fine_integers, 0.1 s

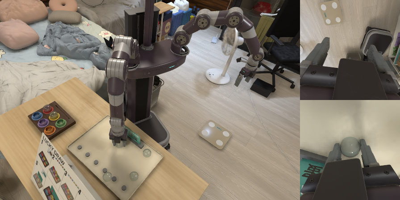R 364 -392 18, 0 0 -100, -54 -84 0, 48. L 398 503 193, 0 0 -100, 0 -100 0, 94. Base. Camera 933 -576 1023, -58 37 -73, 48 87 7
36437,-39170,1790,-30114,8857,-20,4759,39801,50302,19274,31404,0,-32,9400,0,0,0

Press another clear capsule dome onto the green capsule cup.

36524,-39153,1819,-30115,8858,-18,3759,39796,50304,19275,31406,0,-17,9400,0,-3,0
